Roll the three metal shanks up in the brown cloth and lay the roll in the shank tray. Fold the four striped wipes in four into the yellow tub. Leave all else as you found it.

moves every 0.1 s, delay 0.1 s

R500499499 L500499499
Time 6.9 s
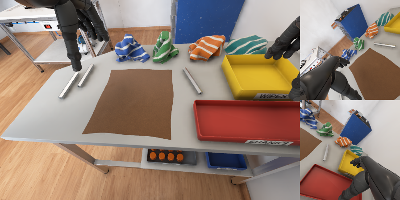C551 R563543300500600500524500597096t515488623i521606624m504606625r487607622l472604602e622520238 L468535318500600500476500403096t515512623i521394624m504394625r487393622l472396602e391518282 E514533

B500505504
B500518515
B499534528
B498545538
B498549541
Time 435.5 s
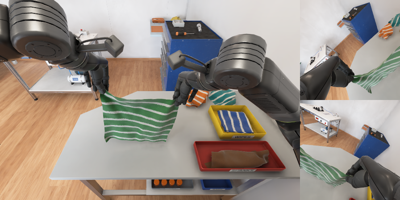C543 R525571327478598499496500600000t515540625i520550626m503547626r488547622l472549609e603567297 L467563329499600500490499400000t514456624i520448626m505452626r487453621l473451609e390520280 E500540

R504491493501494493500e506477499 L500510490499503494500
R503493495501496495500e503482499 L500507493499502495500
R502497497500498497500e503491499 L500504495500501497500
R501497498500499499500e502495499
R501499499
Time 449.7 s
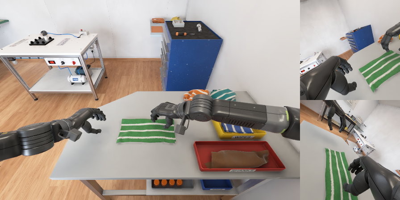C543 R513619342485598510418482555040t515519624i521574625m504574625r487575622l472577609e611563292 L451611334536590525486532406036t515478624i521428625m504427625r487427621l472426609e368554255 E500540

R485503508497484495500 L486489503495502493500
R486504507498484495500 L486489504495502493500
R487506505499484496500 L486489504495503492500
R488508504499484496500 L485489504495503491500
R489510504499485497500 L486489505495502491500
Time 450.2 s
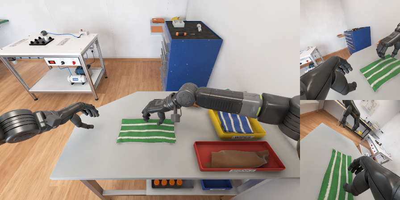C543 R506621346491600503406491533040t515519624i521574625m504574625r487575622l472577609e599562300 L444607336546587516486525404036t515478624i521428625m504427625r487427621l472426609e367552248 E500540

R489513504500486497500 L486489505495502491500
R489515504500487497500 L486489505495502490500
R491514503500488497500 L487490505495502490500
R493511502500490498500 L491491504496502492500
R496507500500494499500 L495493502498501495500
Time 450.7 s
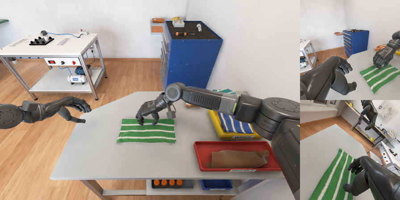C543 R500629348497600500400497506040t515519624i521574625m504574625r487575622l472577609e588568305 L436601339562578505486518403036t515478624i521428625m504427625r487427621l472426609e366552246 E500540

hold
hold
hold
R501499500
R501499500
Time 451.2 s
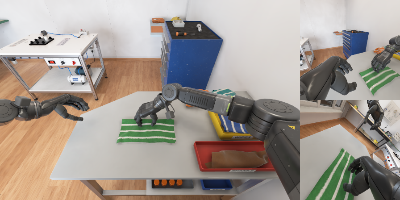C543 R499631348498600500400498501040t515519624i521574625m504574625r487575622l472577609e585570305 L435599339565576503486517402036t515478624i521428625m504427625r487427621l472426609e366552246 E500540

hold
L502499499
R502498499
Re501496501
hold
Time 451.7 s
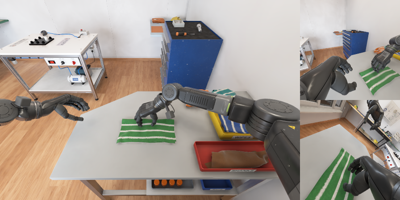C543 R499631348498600500400498501040t515519624i521574625m504574625r487575622l472577609e585570305 L435600339565576503486516402036t515478624i521428625m504427625r487427621l472426609e366552246 E500540

hold
hold
R501501499
R501504498
R501507497
R501508497
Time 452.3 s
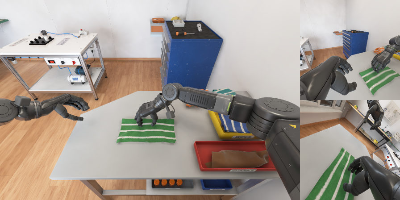C543 R499631348498600500400498501040t515519624i521574625m504574625r487575622l472577609e585569305 L435599339565576503486516402036t515478624i521428625m504427625r487427621l472426609e366552245 E500540

R501509497
R501509497
R501509497
R501509497
R501507498
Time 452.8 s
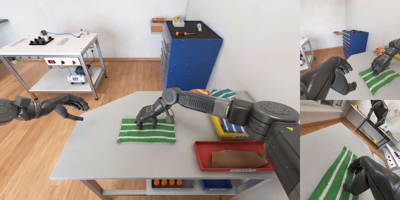C543 R499636347498600500400498501040t515519624i521574625m504574625r487575622l472577609e585572305 L435599339565576503486516402036t515478624i521428625m504427625r487427621l472426609e366552245 E500540

R501505498
hold
hold
R500502499t501506500i500495500m500495500r500495500l500495500
R499502499
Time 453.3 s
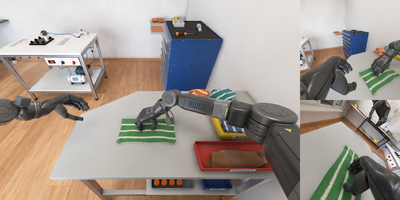C543 R499638347498600500400498501040t514519624i521574625m504574625r487575622l472577609e585573305 L435599339565576503486516402036t515478624i521428625m504427625r487427621l472426609e366552246 E500540

R498502499m500495500r500495500l500495500
R497502498t500505500i500495500m500495500r500495500l500495500
R497502498m500495500r500495500l500495500
R497502499t500504500i500495500m500495500r500495500l500495500
R497502499t500505500i500495500m500495500r500495500l500495500
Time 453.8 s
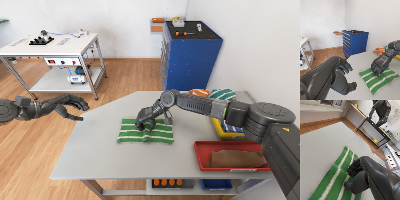C543 R498638347499600500400499501027t515524624i521566625m504566625r487566622l472568609e584573305 L435599339565576503486516402036t515478624i521428625m504427625r487427621l472426609e366552246 E500540

R497502499i500495500m500495500r500495500l500495500
R497503499t500505500i500495500m500495500r500495500l501495500
R498503499t501505500i500495500m500495500r500495500l501495500
R498502498t501506500i500495500m500495500r500495500l500495500
R497503498t501506500i500495500m500495500r500495500l500495500
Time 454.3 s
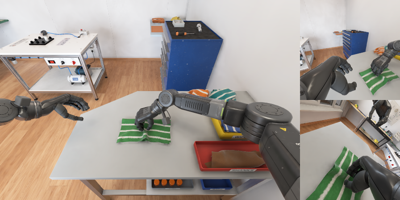C543 R496638347499600500400499501014t515529625i521559625m504558625r487558622l473560609e582573306 L435599339565576503486516402036t515478624i521428625m504427625r487427621l472426609e366552246 E500540

R497503498t500506500i500495500m500495500r500494500l500495500
R497503499t500506500i500494500m500495500r500494500l500495500
Rt500507500i500494500m500495500r500494500l500495500
R500503499t500502500i500493499m500494500r500495500l500495500
Rt501509498m500498499
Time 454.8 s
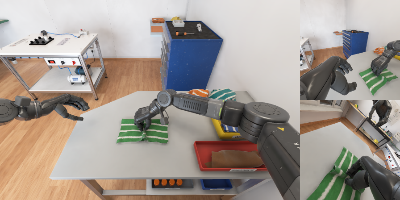C543 R494638347498600500400498501003t515533626i521552626m504551626r487549622l472552609e581573306 L435599339565576503486516402036t515478624i521428625m504427625r487427621l472426609e366552246 E500540

Rt502518494i499491496m501495497
Rt503526490i499488495m501494496
Rt503527490i499487495m501493497l500499500
hold
hold
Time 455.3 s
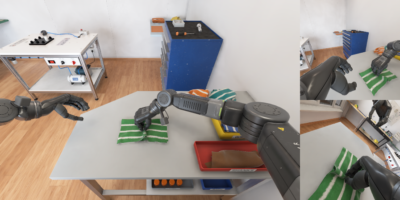C543 R494638347498600500400498501000t515535625i521550625m504551626r487547622l472549609e581573306 L435599339565576503486516402036t515478624i521428625m504427625r487427621l472426609e366552246 E500540

Rm501492496
hold
Rt502527490m500492496
R502501498
R502498498
R502493499e501493501
R501488499i498487495m501491496
R501483499
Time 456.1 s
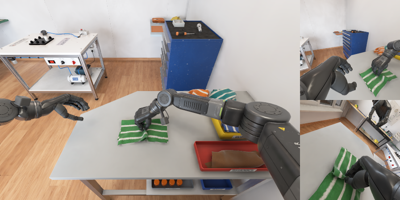C543 R495637347498600500400498501000t515535625i522549625m503551626r487547622l472549609e581572306 L435599339565576503486516402036t515478624i521428625m504427625r487427621l472426609e366552246 E500540

R501481498
R502479500t503527489
R501479500
R501477500
R502474500
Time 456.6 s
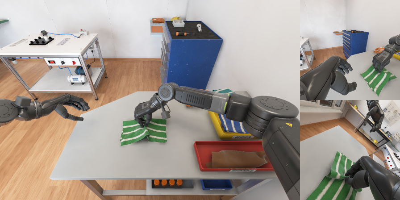C543 R495628347498600500400498501000t515535625i522549625m503550626r487547622l472549609e583568307 L435599339565576503486516402036t515478624i521428625m504427625r487427621l472426609e366552246 E500540

R503471501500500499500e502482502
R504470500e501479503
R504469501500500499500e501481502
R505471501500500499500
R508472502
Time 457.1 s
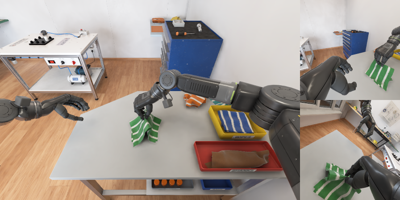C543 R496615347499600500400499501000t515535625i522549625m503550626r487547622l472549609e584559307 L435599339565576503486516402036t515478624i521428625m504427625r487427621l472426609e366552245 E500540

R512474502
R518476503
R522478503
R525482503
R525488503
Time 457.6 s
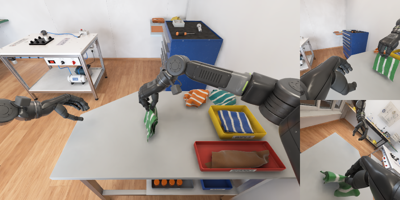C543 R503602349500600500400500501000t515535625i522549625m503550626r487547622l472549609e589554306 L435599339565576503486516402036t515478624i521428625m504427625r487427621l472426609e366552245 E500540

R526494503e514496494
R526497503
R528499503
R529500503
R530500503
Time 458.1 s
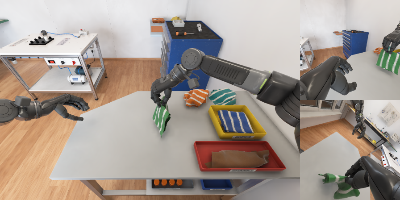C543 R515598351500600500400500501000t515535625i522549625m503550626r487547622l472549609e597553302 L435599339565576503486516402036t515478624i521428625m504427625r487427621l472426609e366552246 E500540

R528499503
R527500502
R524500501e511498493
R521500501
R517499501
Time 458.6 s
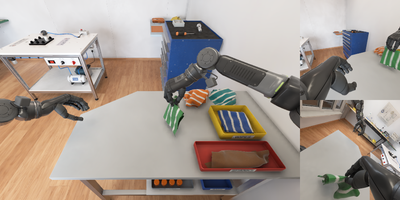C543 R529599353500600500400500501000t515535625i522549625m503550626r487547622l472549609e604554298 L435599339565576503486516402036t515478624i521428625m504427625r487427621l472426609e366552246 E500540

R510500500
hold
R501498499
hold
hold
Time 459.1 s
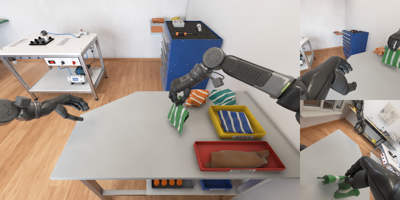C543 R533599353500600500400500501000t515535625i522549625m503550626r487547622l472549609e606554296 L435600339565576503486516402036t515478624i521428625m504427625r487427621l472426609e366552246 E500540

hold
hold
hold
hold
hold
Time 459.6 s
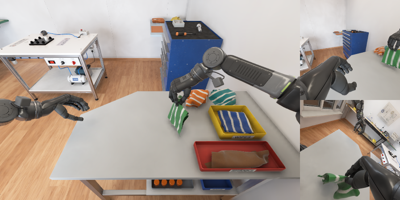C543 R533599353500600500400500501000t515535625i522549625m503550626r487547622l472549609e606554296 L435599339565576503486516402036t515478624i521428625m504427625r487427621l472426609e366552246 E500540

hold
hold
hold
hold
hold
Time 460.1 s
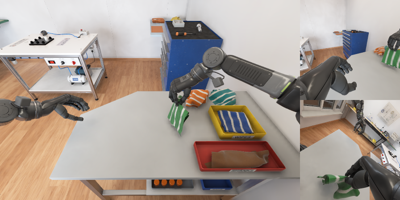C543 R533599353500600500400500501000t515535625i522549625m503550626r487547622l472549609e606554296 L435599339565576503486516402036t515478624i521428625m504427625r487427621l472426609e366552246 E500540

hold
hold
hold
hold
hold
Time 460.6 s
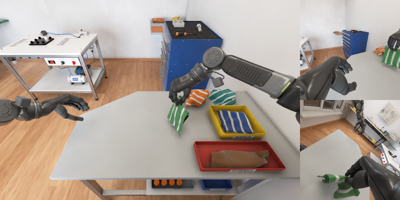C543 R533599353500600500400500501000t515535625i522549625m503550626r487547622l472549609e606554296 L435600339565576503486516402036t515478624i521428625m504427625r487427621l472426609e366552246 E500540

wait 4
R507500500
R513501500
R520502501
R523503501
R527503501
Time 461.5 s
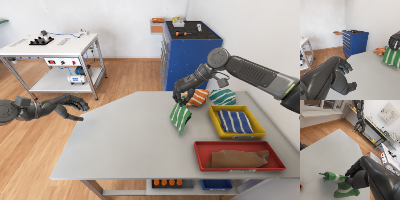C543 R538600354500600500400500501000t515535625i522549625m503550626r487547622l472549609e608555295 L435600339565576503486516402036t515478624i521428625m504427625r487427621l472426609e366552246 E500540

R530504501
R532504502
R533504502e510499492
R534504502
R533504501
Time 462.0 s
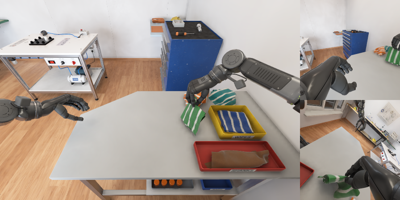C543 R554602355500600500400500501000t515535625i522549625m503550626r487547622l472549609e613556291 L435599339565576503486516402036t515478624i521428625m504427625r487427621l472426609e366552246 E500540

R532504501
R531503500
R529503500
R527503500
R527502500
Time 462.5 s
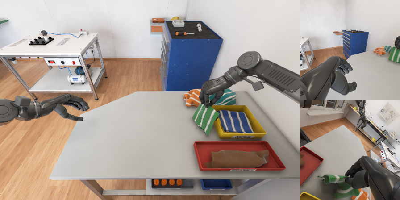C543 R569605356500600500400500501000t515535625i522549625m503550626r487547622l472549609e617557286 L435599339565576503486516402036t515478624i521428625m504427625r487427621l472426609e366552246 E500540

R527501499
R526501499e504497496
R525502499
R524502500
R523502499
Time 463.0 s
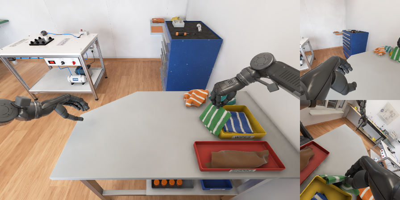C543 R582606356500600500400500501000t515535625i522549625m503550626r487547622l472549609e619557284 L435599339565576503486516402036t515478624i521428625m504427625r487427621l472426609e366552246 E500540

R522502499
R521502499
R520503499
R520504499
R520506499
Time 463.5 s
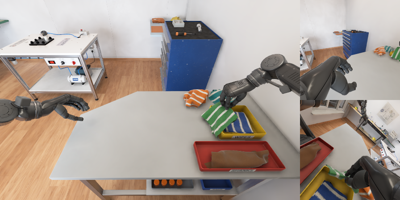C543 R593608356500600500400500501000t515535625i522549625m503550626r487547622l472549609e620558283 L435599339565576503486516402036t515478624i521428625m504427625r487427621l472426609e366552246 E500540

R519506500500500501500
R518506500
R518506499500500501500
R516506498500499501500
R514506499
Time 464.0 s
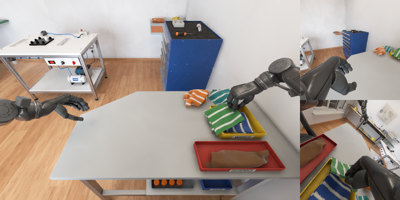C543 R603612356498600500400498501000t515535625i522549625m503550626r487547622l472549609e619560284 L435599339565576503486516402036t515478624i521428625m504427625r487427621l472426609e366552246 E500540

R510504499500500501500
R508503500
hold
hold
hold
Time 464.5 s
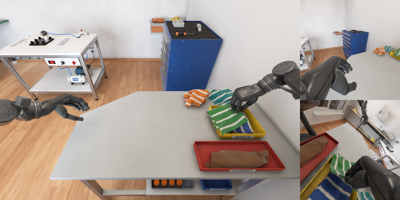C543 R607614356497600500400497501000t515535625i522549625m503550626r487547622l472549609e617561286 L435599339565576503486516402036t515478624i521428625m504427625r487427621l472426609e366552246 E500540

hold
R504500499501500500500
R508501500502500500500
R511503501502500499500
R513504502503500499500
R514506502503500498500
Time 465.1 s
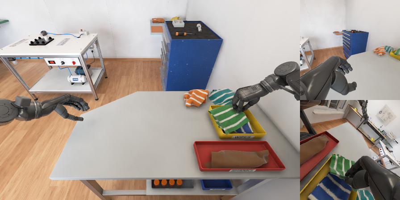C543 R610615356497600502400497501000t515535625i522549625m503550626r487547622l472549609e617561286 L435599339565576503486516402036t515478624i521428625m504427625r487427621l472426609e366552246 E500540

R515507501503500498500
R514507500503500498500
R514507500503500498500
R514508499503500498500
R513510499504501498500
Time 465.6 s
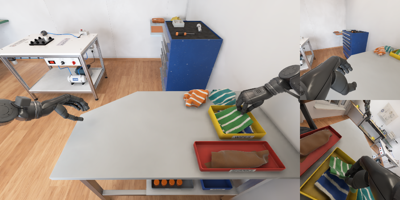C543 R617619357500600507400500501000t515535625i522549625m503550626r487547622l472549609e616563287 L435599339565576503486516402036t515478624i521428625m504427625r487427621l472426609e366552246 E500540

R512511498504501498500
R511511498503501498500e504501496
R508510498502501498500e502501499
R507509499502501499500e500503500
R505510498
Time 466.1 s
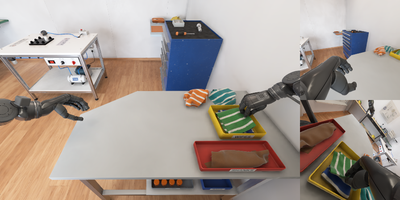C543 R623624357504599512400503502000t515535625i522549625m503550626r487547622l472549609e617564285 L435599339565576503486516402036t515478624i521428625m504427625r487427621l472426609e366552246 E500540

R504510498501500500500
R504508499
R503508499501500500500
R502506499
R502504499
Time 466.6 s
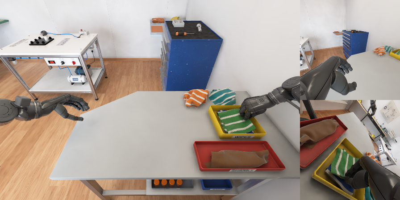C543 R625629357504599513400503503000t515535625i522549625m503550626r487547622l472549609e615567286 L435599339565576503486516402036t515478624i521428625m504427625r487427621l472426609e366552246 E500540

R501502499
hold
hold
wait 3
R499498499
hold
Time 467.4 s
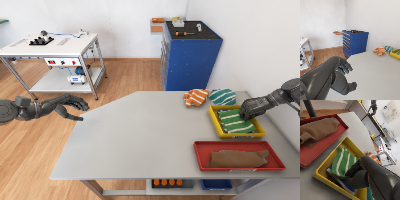C543 R626631357504599514400503503000t515535625i522549625m503550626r487547622l472549609e615567287 L435599339565576503486516402036t515478624i521428625m504427625r487427621l472426609e366552246 E500540

hold
hold
R499499499t502524491i498489496m502494497r500502500l500502500
Rt501512495i499500499m501503498r500508500l499508501
R498498499t500497498i500513501m501511499r499517500l499515501
Rt500492499i499517501m501511498r500514500l500515500
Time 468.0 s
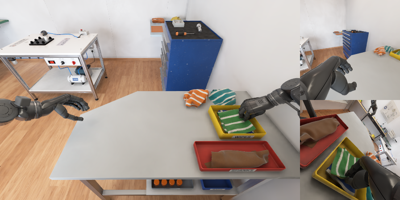C543 R625631357504599514400503503000t515535625i522549625m504552626r487550622l472551610e616567286 L435599339565576503486516402036t515478624i521428625m504427625r487427621l472426609e366552246 E500540

R498498499t500489500i499518500m501514500r501508499l501509499
Rt500493501i499509499m500508501r501506500l501506499
Ri500502499m500504501l501504500
hold
Rt500501500
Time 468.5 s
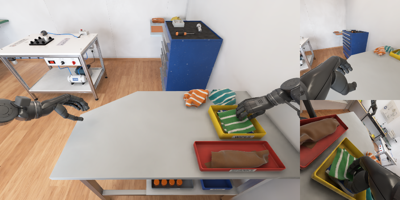C543 R624630357504599514400503503026t515527625i521567625m504567625r488566622l472567609e616567285 L435599339565576503486516402036t515478624i521428625m504427625r487427621l472426609e366552246 E500540

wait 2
R499495499
R499491499499500500500
R499486499499500499500
R498484499499501499500
R498481498499501499500
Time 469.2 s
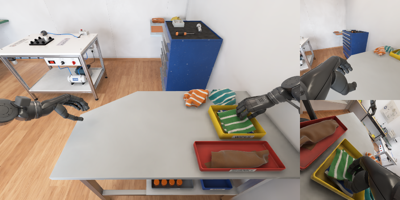C543 R624628356504599513400504503024t515527625i521567625m504567625r488567622l473569610e617566285 L435599339565576503486516402036t515478624i521428625m504427625r487427621l472426609e366552246 E500540

R497480497498501499500
R496479497498501499500
R496479497498502499500
R495478497498502500500
R494476496498502500500e506487493
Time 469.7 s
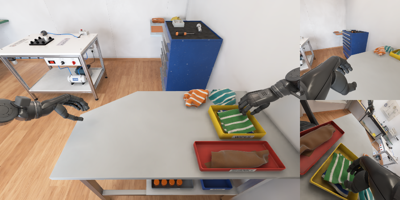C543 R623618355506599510400506505024t515527625i521567625m504567625r488567622l473569610e621561282 L435599339565576503486516402036t515478624i521428625m504427625r487427621l472426609e366552246 E500540

R494478496498502499500
R495482497498502499500
R497489498
L500499499
hold
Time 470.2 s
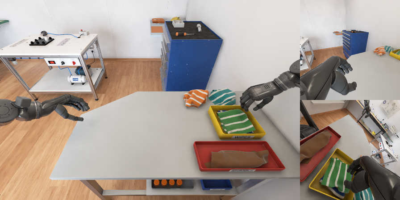C543 R620610354508600506401507508024t515527625i521567625m504567625r488567622l473569610e623557280 L435600339565576503486516402036t515478624i521428625m504427625r487427621l472426609e366552246 E500540

hold
R497497500500503501500t500494500i500505500m500505500r500505500l500506500
R494495502499505501500t500489500i500511500m500511500r500511500l500511500
R492493504499508501500t500484500i500515500m500515500r500515500l500514500
R490492506499510502500i500512500r500512500
